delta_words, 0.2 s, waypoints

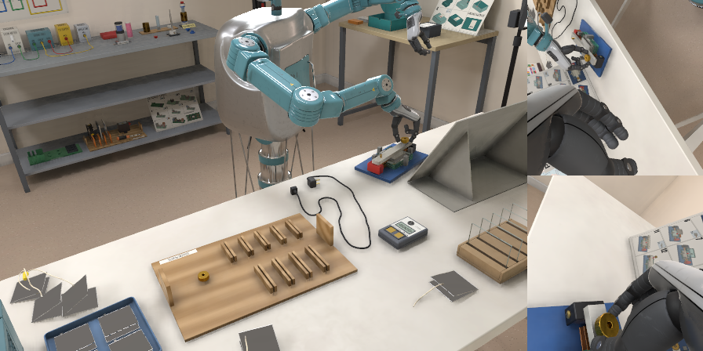R 441 713 1441, 0 100 0, 100 0 -3, 16, tips 17 25 124, 15 68 125, 7 45 70. L 603 514 1810, 68 73 -6, 46 -36 81, 22, tips 15 -28 124, 24 -65 125, 7 -66 125. Base. Camera 785, -3 50 87, 100 6 0

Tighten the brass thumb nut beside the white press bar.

R right 0 close 4t484504500i514496500m500500499 L right 0 close 1t500500500i500501500m500501500 B500500500
